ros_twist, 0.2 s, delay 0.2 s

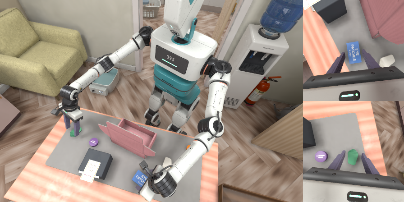R 697 -248 49, 34 2 -94, 6 -100 0, 66. L 640 234 50, 2 -35 -94, -100 -6 0, 70. Base. Camera 749 324 875, -49 -35 -80, -62 78 4

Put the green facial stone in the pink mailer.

right_twist: {linear: {x: 0.011, y: 0.005, z: -0.034}, angular: {x: 0.00, y: 0.00, z: 0.00}}
right_gripper: {position: 0.063}
left_twist: {linear: {x: -0.001, y: -0.004, z: -0.036}, angular: {x: 0.04, y: 0.00, z: 0.04}}
left_gripper: {position: 0.067}
cmd_vel: {linear: {x: 0.000, y: 0.000}, angular: {z: 0.00}}
